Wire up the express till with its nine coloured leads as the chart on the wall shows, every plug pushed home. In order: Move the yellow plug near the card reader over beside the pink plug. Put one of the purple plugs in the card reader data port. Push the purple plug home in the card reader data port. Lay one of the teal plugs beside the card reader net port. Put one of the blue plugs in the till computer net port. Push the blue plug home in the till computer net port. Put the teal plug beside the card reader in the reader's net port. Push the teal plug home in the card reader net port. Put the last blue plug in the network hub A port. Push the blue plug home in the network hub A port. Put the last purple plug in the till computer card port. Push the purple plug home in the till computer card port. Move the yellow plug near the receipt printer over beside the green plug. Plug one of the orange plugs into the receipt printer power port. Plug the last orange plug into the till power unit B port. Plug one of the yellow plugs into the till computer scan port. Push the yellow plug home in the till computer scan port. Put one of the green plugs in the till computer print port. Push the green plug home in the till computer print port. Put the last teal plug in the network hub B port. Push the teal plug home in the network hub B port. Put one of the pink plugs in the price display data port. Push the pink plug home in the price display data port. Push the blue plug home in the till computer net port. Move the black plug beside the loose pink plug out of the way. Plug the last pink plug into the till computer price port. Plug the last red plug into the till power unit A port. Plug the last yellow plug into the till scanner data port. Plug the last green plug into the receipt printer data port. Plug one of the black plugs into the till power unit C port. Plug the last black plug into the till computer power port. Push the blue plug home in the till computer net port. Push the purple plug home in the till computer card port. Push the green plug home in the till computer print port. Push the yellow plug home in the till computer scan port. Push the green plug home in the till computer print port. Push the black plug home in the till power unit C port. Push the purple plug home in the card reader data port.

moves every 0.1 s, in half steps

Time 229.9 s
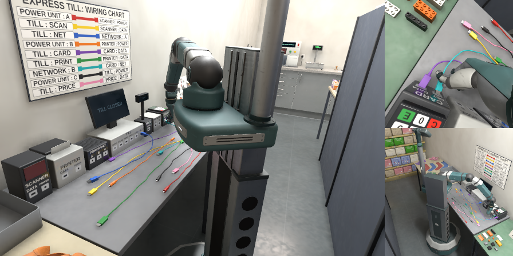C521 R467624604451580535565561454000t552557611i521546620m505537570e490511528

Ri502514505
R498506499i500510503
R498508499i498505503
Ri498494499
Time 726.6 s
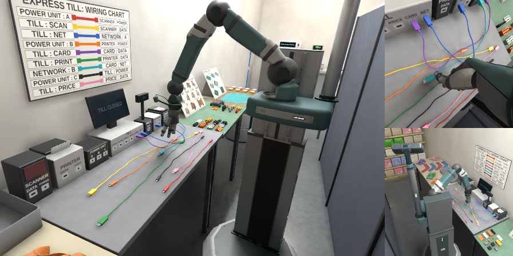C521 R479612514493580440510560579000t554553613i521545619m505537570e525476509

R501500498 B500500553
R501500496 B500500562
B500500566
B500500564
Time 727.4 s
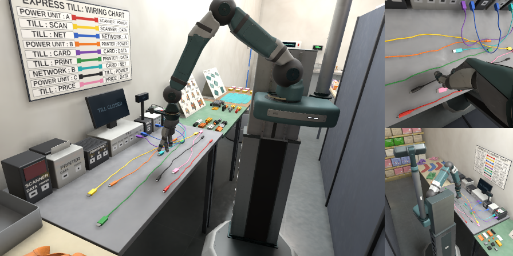C521 R481612476511580441485560579000t554553613i521545619m505537570e526476487

R499500502 B506500497
R500500502 B514500490
B523500485
B531499481
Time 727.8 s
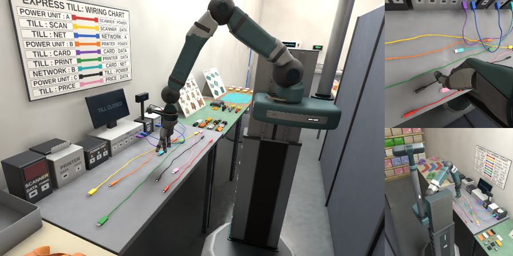C521 R479612474509580440488560579000t554553613i521545619m505537570e525476483

B539499476
B546499473
B553499469
B558498464
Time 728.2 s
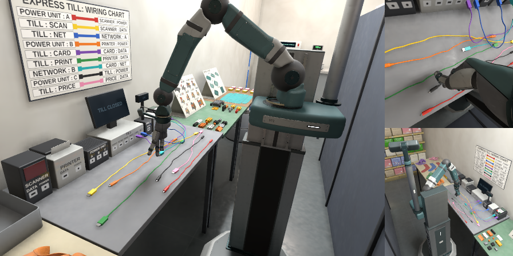C521 R471612464504580440495560580000t554553613i521545619m505537570e518476471

R498500500 B562498460
B566497459
R500500500 B569497458
B571497457
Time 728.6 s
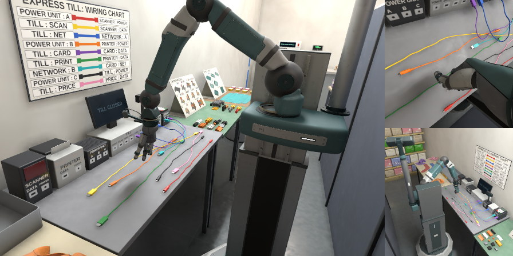C521 R459612454496580440505560580000t554553613i521545619m505537570e507476454

B571497458
B570497457
B569497458
B566497460
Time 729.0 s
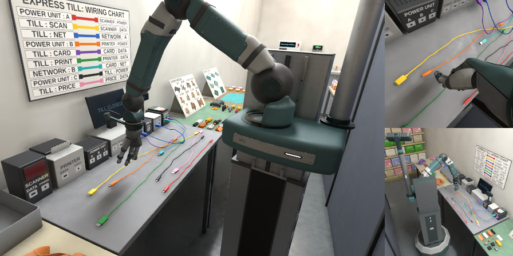C521 R445612443489580441516560578000t554553613i521545619m505537570e492476438

B562498463
B557498466
B552498468
B545498472
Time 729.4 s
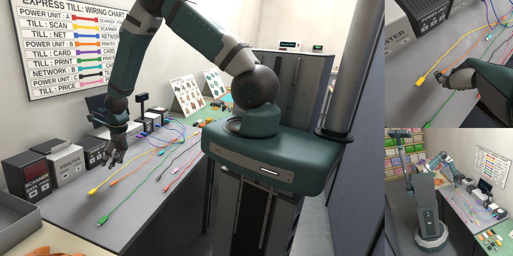C521 R433612436483580442524560576000t554553613i521545619m505537570e479476425

B537499478
B529499483
R500500500 B521499488
B513499492
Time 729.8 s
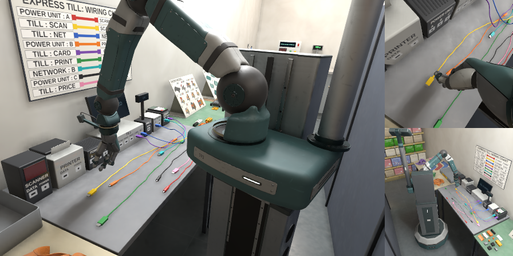C521 R427612433480580443527560575000t554553613i521545619m505537570e471476419

hold
R502498501
hold
hold
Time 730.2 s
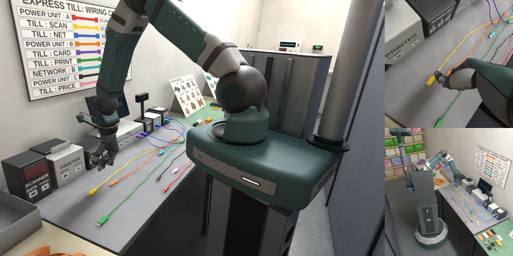C521 R426612433480580443527560575000t554553613i521545619m505537570e470476418

hold
hold
hold
hold
hold
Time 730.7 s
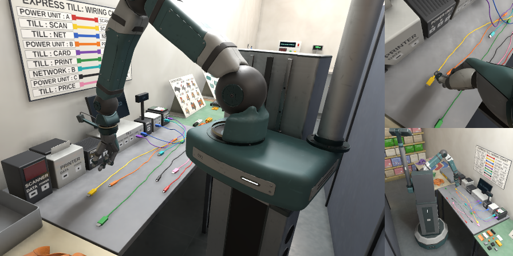C521 R426612433480580443527560575000t554553613i521545619m505537570e470476419

R503516503 B500500500
R508532508
R509538510
R506532509
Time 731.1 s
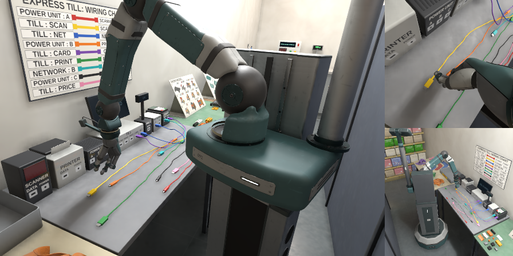C521 R427616434480580443528560575000t554553613i521545619m505537570e468479421

R505520505
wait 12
Rt499502499
Rt500502499
hold
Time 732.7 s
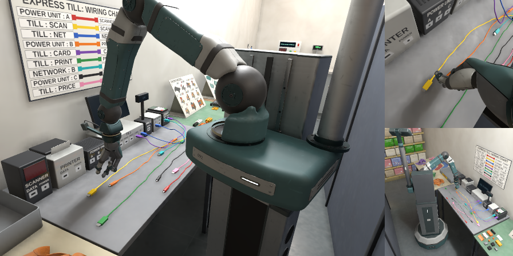C521 R428620435480580443527560575000t554555612i521545619m505537570e468481422

hold
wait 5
R493512487500498502500
R484524477
R478532468500500500500
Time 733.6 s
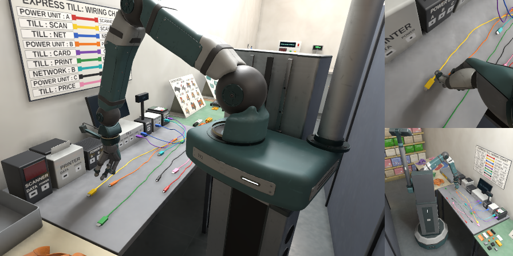C521 R426622433480580443526560575000t554555612i521545619m505537570e466483421

R478536468
R484536475
R489534482
R494528491
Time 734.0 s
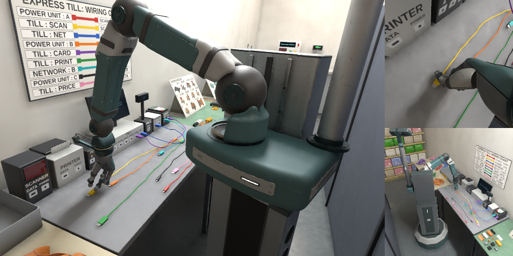C521 R423630427480580443527560575000t554555612i521545619m505537570e461490419

R499522496
R500514500
R500504500
Rt499500498
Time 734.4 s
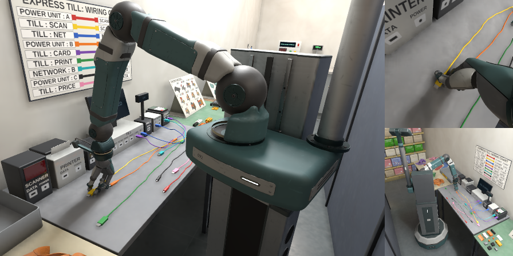C521 R422633427479580443527560575000t554554612i521545619m505537570e459492419

Rt500497499i499500501
Rt500495501i499498500
R498502500
R496502501t500501499i500499499
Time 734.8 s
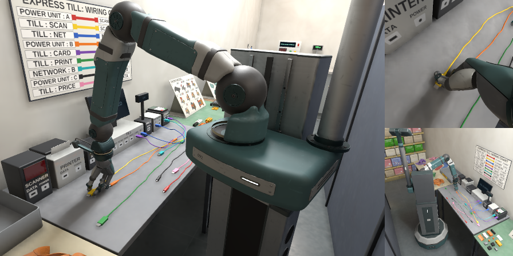C521 R422633427480580443527560575000t554551612i520545620m505537570e459492419

R496502501t499504499
Rt499505498i501501500
Rt499504498
Rt499504499
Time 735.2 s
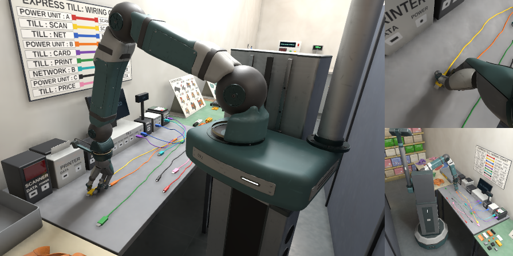C521 R422633427479580443527560575000t554554611i521544619m505537570e459493419

Ri500501501
Rt492503501i500502501
Rt492501502
Rt493499503
